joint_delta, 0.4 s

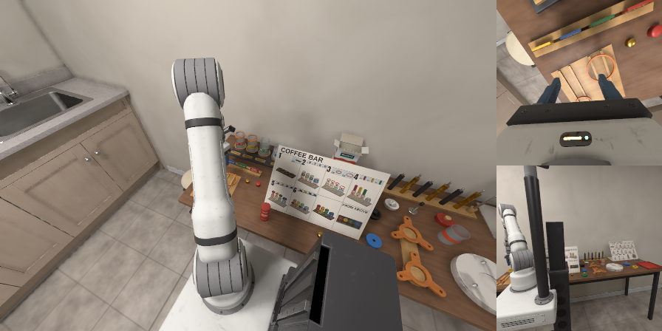R joints 58 35 105 0 39 49, 344 -448 120, 1 -1 -100, -96 28 -1, 74. Torso joints 476. Base. Head -66 47. Camera -44 78 757, 28 -62 -73, -91 -41 0

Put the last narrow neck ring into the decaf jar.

R409470612497422480500 B500500500 E500500
